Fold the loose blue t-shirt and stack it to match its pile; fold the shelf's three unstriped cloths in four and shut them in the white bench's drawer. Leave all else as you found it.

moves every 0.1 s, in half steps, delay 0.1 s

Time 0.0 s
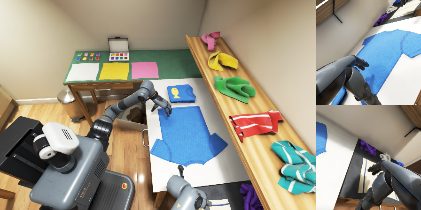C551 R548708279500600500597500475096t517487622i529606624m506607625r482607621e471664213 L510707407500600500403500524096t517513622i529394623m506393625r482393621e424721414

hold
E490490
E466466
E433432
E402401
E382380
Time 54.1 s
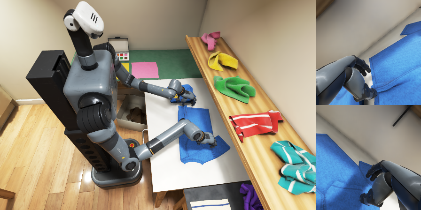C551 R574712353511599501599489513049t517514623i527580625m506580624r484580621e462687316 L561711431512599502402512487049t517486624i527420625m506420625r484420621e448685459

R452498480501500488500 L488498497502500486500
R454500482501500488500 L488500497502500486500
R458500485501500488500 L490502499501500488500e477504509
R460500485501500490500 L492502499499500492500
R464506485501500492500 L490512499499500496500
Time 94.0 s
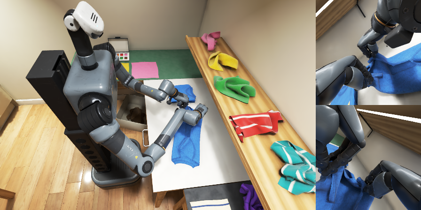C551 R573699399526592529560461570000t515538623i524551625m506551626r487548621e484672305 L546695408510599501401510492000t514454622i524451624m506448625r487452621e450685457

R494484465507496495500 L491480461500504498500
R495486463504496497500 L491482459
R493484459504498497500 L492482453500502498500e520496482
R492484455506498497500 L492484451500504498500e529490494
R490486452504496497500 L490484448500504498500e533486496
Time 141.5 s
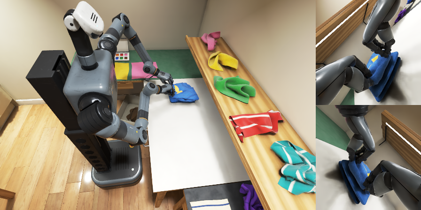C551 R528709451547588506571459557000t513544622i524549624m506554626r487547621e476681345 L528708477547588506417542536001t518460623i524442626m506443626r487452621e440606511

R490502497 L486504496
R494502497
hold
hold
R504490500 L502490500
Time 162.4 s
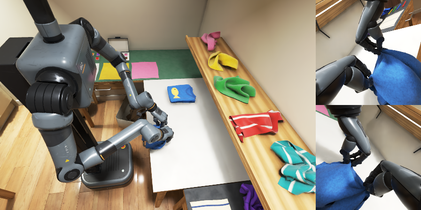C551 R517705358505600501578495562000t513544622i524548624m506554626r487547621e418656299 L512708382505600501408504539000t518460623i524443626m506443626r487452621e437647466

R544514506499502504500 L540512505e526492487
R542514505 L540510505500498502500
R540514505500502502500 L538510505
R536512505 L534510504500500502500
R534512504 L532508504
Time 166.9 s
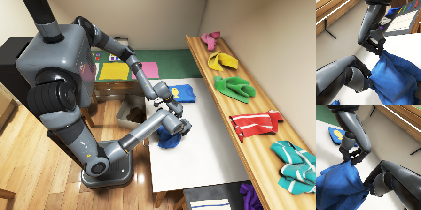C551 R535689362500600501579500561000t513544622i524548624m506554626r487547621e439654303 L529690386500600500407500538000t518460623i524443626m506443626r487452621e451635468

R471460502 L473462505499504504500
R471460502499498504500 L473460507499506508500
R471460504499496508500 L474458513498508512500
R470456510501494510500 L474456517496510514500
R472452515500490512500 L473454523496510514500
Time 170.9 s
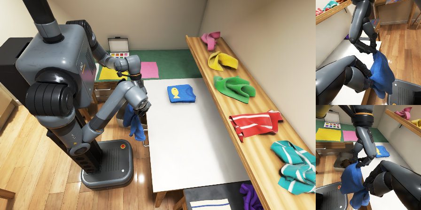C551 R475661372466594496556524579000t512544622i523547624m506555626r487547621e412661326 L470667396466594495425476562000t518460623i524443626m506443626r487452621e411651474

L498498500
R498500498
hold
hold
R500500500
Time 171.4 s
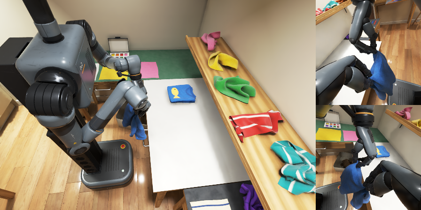C551 R474662372466594496556524579000t512544622i523547624m506555626r487547621e412661326 L469667396466594496425475562000t518460623i524443626m506443626r487452621e411651474

hold
hold
hold
hold
hold
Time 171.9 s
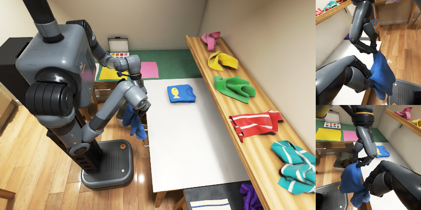C551 R474662372466594496556524579000t512544622i523547624m506555626r487547621e412661326 L469667396466594496425475562000t518460623i524443626m506443626r487452621e411651474

hold
hold
hold
hold
hold
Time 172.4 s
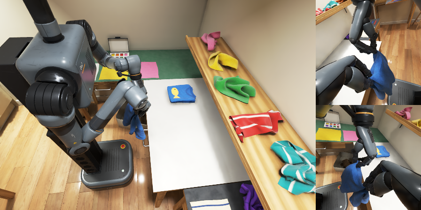C551 R474662372466594496556524579000t512544622i523547624m506555626r487547621e412661326 L469667396466594496425475562000t518460623i524443626m506443626r487452621e411651474

hold
hold
hold
hold
hold
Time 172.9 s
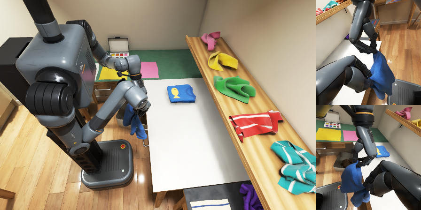C551 R474662372466594495556524579000t512544622i523547624m506555626r487547621e412661326 L469667396466594496425475562000t518460623i524443626m506443626r487452621e411651474

hold
hold
hold
hold
hold
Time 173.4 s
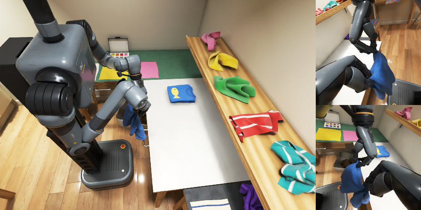C551 R474662372466594495556524579000t512544622i523547624m506555626r487547621e412661326 L469667396466594496425475562000t518460623i524443626m506443626r487452621e411651474

hold
hold
hold
hold
hold
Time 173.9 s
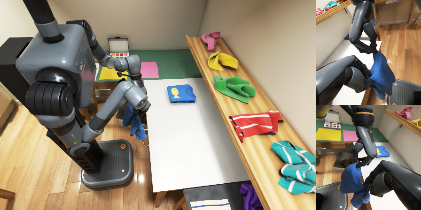C551 R474662372466594496556524579000t512544622i523547624m506555626r487547621e412661326 L469667396466594496425475562000t518460623i524443626m506443626r487452621e411651474

hold
hold
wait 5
R500502500 L500502500
R498510498500502500500 L500510500500500498500
R497518494 L498520498
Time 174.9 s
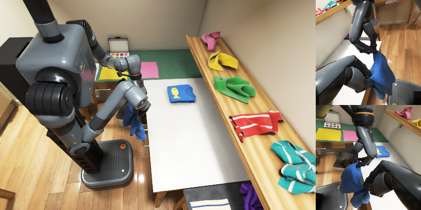C551 R474662372466594496556524579000t512544622i523547624m506555626r487547621e411661326 L469667396466594496425476562000t518460623i524443626m506443626r487452621e410651475

R497524494500502498500e481498471 L499526496500498498500
R497528494501502496500e486496454 L501528494501498496500
R497530492e487494446 L501528494
R499532492501500496500e486490448 L501530494500500498500
R499534492501502496500e480490463 L501532492501498496500
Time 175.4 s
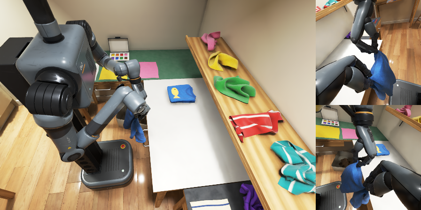C551 R474669370468595496558523578000t512544622i523547624m506555626r487547621e408659314 L469675395468595496424477561000t518460623i524442626m506443626r487452621e407651474

R499536492501502496500e474492481 L501534492
R499536492501502496500e468494500 L499534492502498496500
R499536490501502496500e467494504 L499536492502498496500
R500538488499502496500 L501536492501498496500
R500538488499502496500 L501536490501498496500
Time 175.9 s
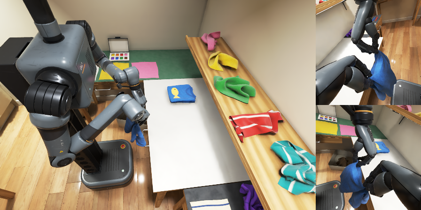C551 R474680368471596497560521577000t512544622i523547624m506555626r487547621e400658311 L470684393471596496422479559000t518460623i524442626m506443626r487452621e404652473

R500538488501502496500 L504536488501498494500
R500540488501502496500 L502538488501498494500
R502540486501502494500 L502540488501498496500
R502540486499502494500 L504540488501498496500
R508540485499504492500 L508540487501496494500
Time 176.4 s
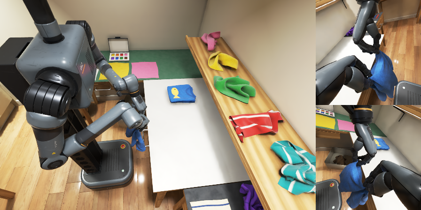C551 R474691365475597497563518576000t512544622i523547624m506555626r487547621e394655308 L471695390475597497420482557000t518460623i524442626m506443626r487452621e402653470

R516542484501506492500 L512540485501496492500
R524540483501506492500 L518540484503496490500
R530540486499506492500 L524540485503494490500
R536536486499506490500 L528538485501494490500
R538530487499506490500e509504509 L532532486501494490500
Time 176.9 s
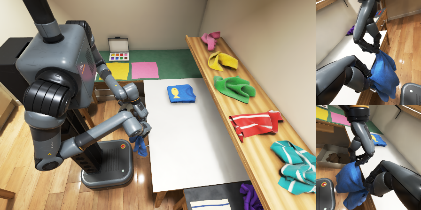C551 R480702361482598498568514572000t513544622i524547624m506555626r487547621e394655308 L476707386483598498416486553000t518460623i524442626m506443626r487452621e403656465

R538526489501506490500 L534524488501494490500
R539524491501506490500 L535520490501494490500
R543520491499506490500 L542516489501494490500
R543516491499504490500 L543514491501494490500
R527510495501504494500 L527508495
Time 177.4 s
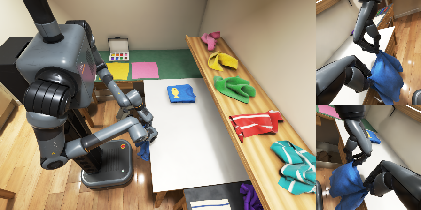C551 R492709358491600499572507569000t513544622i524547624m506555626r487547621e399657309 L487713382492600499413493548000t518460623i524442626m506443626r487452621e407658458

hold
hold
R498498500
R500500500 L500500500
hold
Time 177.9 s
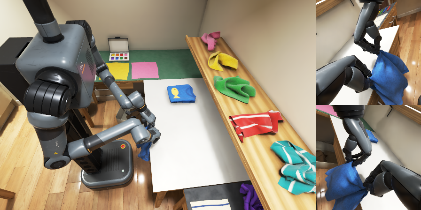C551 R495710358493600500573505568000t513544622i524547624m506555626r487547621e399657310 L489713382493600499412495547000t518460623i524442626m506443626r487452621e407658458

R502502500
R504502501
hold
hold
R522506499501502496500 L523504497501496494500
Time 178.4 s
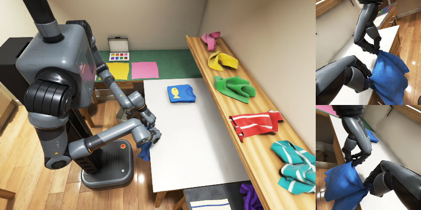C551 R495710358493600500573506568000t513544622i524547624m506555626r487547621e399657310 L489713382493600499412495547000t518460623i524442626m506443626r487452621e407658458

R545512498501504492500 L545508496501494490500
R553514497501506492500 L551508496501494492500
R553512499501506492500 L551508498501494492500
R550510502 L548506502
R548508504 L548506504500498498500
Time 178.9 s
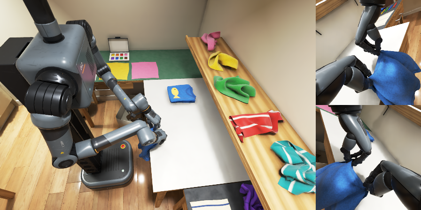C551 R507714357499600501576501565000t513544622i524547624m506555626r487547621e409659312 L501716382500600500410500543000t517460623i524442626m506443626r487452621e414659453

R548506504500502498500e546504500 L548506504
R550506504e550500490 L548506504
R548508504500502500500e549500492 L548504504500498498500
R548508504 L546504504
R546506504500502498500 L544504506500498500500
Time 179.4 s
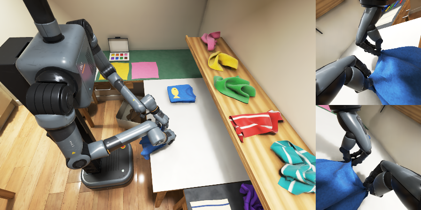C551 R521716359499600501577501564000t513544622i524547624m506555626r487547621e423660312 L514717383500600500409500542000t517460623i524442626m506443626r487452621e424657449

R546504504 L544504506500498500500e537488493
R546506506500502500500 L544504506e544484502
R544506506500502500500 L542504505500498500500e546482506
R542504503 L542504505e540484499
R542502503500502498500 L540502505e534486490
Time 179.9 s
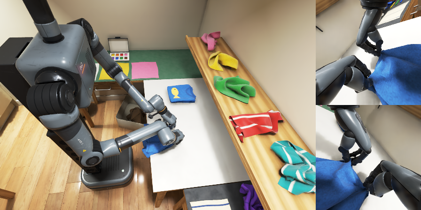C551 R533718360499600501578500563000t513544622i524547624m506555626r487547621e434659315 L526718384500600500408500540000t517460623i524442626m506443626r487452621e435653449

R542502503 L540500503500498498500e528488487
R540504505500502500500 L538502505e526488485
R538504505 L536502505
R536502505 L536502505
R534500504 L533502506500498500500
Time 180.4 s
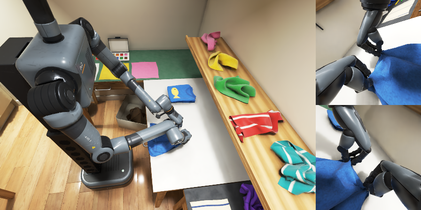C551 R544718361499600501578500562000t513544622i524547624m506555626r487547621e445656318 L536718385500600500408500539000t517460623i524442626m506443626r487452621e443650445

R534500504500502498500 L532502504
R532500504 L530500504
R528500504500502500500 L528500504
R526500503 L526500503
R524500503 L522500503500498500500
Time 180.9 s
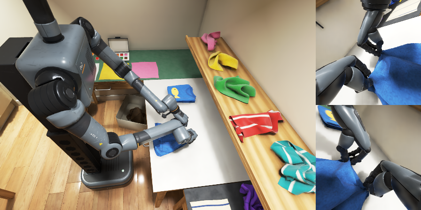C551 R553719362499600501579500561000t513544622i524547624m506555626r487547621e453653321 L545719386500600500408500539000t517460623i524442626m506443626r487452621e449646441

R514500502 L514500504
hold
L500502500500500498500
hold
hold
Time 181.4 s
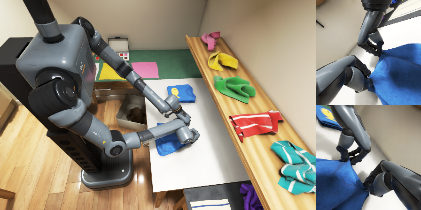C551 R555719363500600501579500561000t513544622i524547624m506555626r487547621e455652322 L547719387501600500407501538000t517460623i524442626m506443626r487452621e450645440

hold
Rt509531483
R500500498t507523489i499486493m500490494r500504500 Lt504472486i498519491m500511493r500496500
Rt505501498i500504499m500503497r499513501 Lt501494496i500504497m500499497r499489501
Rt503484501i502519501m500511498r498523502 Lt500513501i501490499m500489499r498477502
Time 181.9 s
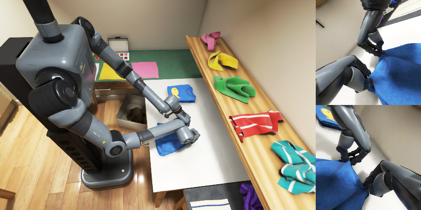C551 R555719363500600501579500561000t513544622i524548624m506555626r487549621e455652322 L547719387501600500407501538001t517459623i524442626m506442626r487450621e450645440

Rt504479502i502520501m500513499r499515500 Lt499518501i501488499m500488499r498483500
Rt506477502i502521500m500513500 L500500500t499519501i501487500m500489499
Rt502489501i501509500m500507500r500504498 Li501494500m500495499r500496498
Rt500497500i500503500m500502500 Lt500503500i500499500m500499500
Lt500499500
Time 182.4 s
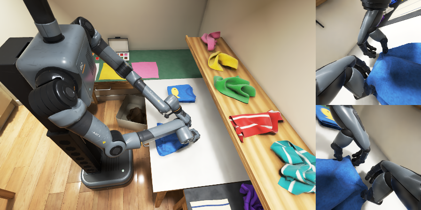C551 R556719363500600501579500561033t518522623i526572624m506571624r486568621e455652322 L547719387501600500407501538033t516479623i526429624m506429624r485431621e450645440

R500498500 L500498502
R500498498t500501500i500499500
L500498502t500499500
R500498498
R500498498 L500498502
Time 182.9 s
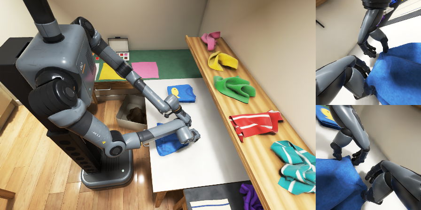C551 R556718362500600501579500561030t517523623i526570625m506570625r485570621e455652321 L547719387501600500407501538031t517477623i526430624m506430625r485429621e450645440

R500498498 L500498502
L500498502
R500498498 L500498502
hold
hold
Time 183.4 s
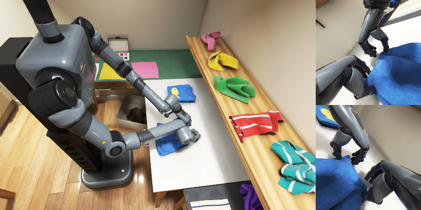C551 R556718362500600501579500561030t517523623i526570625m506570625r485570621e455652321 L547718388501600500407501538030t517477623i526430624m506430625r485429621e450645441

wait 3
R498500502
hold
hold
R500498500
hold
hold
R498488498500502500500 L498490502
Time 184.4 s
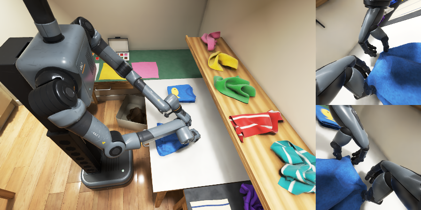C551 R556718362500600501579500561030t517523623i526570625m506570625r485570621e454652321 L547718388501600500407501538030t517477623i526430624m506430625r485429621e450645441

R497474494 L496476503500498502500
R493464489498502500500 L493468507
R491460489498504500500 L491466507500498500500
R490466485498506500500 L489466511500496500500
R488472482 L487468510500496502500
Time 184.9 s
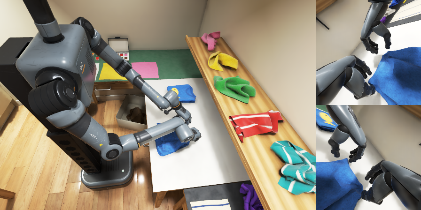C551 R554709359500600500581500558030t517523623i526570625m506570625r485570621e451654318 L545710390500600500407500536030t517477623i526430624m506430625r485429621e448647446

R482476480500504502500 L482474512499496504500
R479476477499506504500 L478478511501494504500
R475478475498506504500 L474478515501494504500
R471480472498506504500 L470478514501494504500
R464482469498506504500 L466480516501494504500
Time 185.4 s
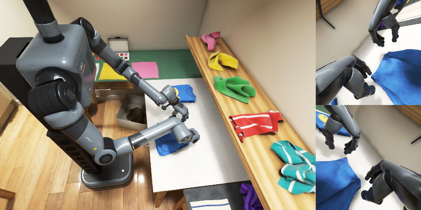C551 R548703352498600498584503554030t517523623i526570625m506570625r485570621e444655314 L539703393497600501405497531030t517477623i526430624m506430625r485429621e443649452

R460484467498504504500 L460482517501496504500e474508529
R458486466498504504500 L456484517501496504500e472508531
R456488464499506504500 L454488516501494504500
R454490464499506504500 L453490518501494504500
R452492466498504504500 L453490518499494504500
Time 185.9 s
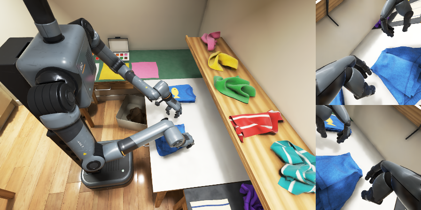C551 R536699343495600497587506549030t517523623i526570625m506570625r485570621e433657308 L526699398494600501404494526030t517477623i526430624m506430625r485429621e434652459

R454494466498504502500 L454494516
R456496466498504502500 L456496515502496502500
R459498471499504504500 L460498513501496504500
R465500475 L464498512
R478500483500502502500 L477500507502498502500
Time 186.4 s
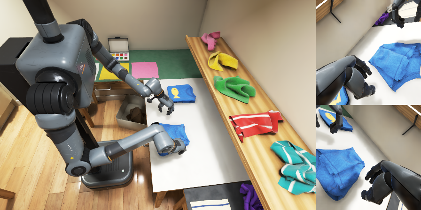C551 R524698334493600496588508546030t517523623i526570625m506570625r485570621e421657303 L515698402492600501403492522030t517477623i526430624m506430625r485429621e424653463

R491500493
hold
hold
hold
hold
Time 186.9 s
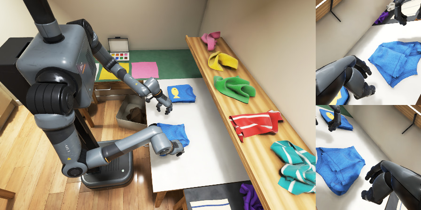C551 R523698333492600496588509546030t517523623i526570625m506570625r485570621e420657303 L514698402491600502403491521030t517477623i526430624m506430625r485429621e424654463

R495500509500494500500i500499500r500499500 L497498506496500499500t500505500i500495500m500495500r500495500
R490500519500486500500t500505499i500497499m500498499 L494498513490498501500t500511500i501489500m500490500r499490500
R487500523500482498500t500501500i500499500m500499500 L494500517488498500500t500514500i501486500m500486500r499486500
R487500527502482498500t500505500i500497500m500499500 L494498517488498500500
R484502528502480500500t501510498i500494499m500497499 L492498519486496500500
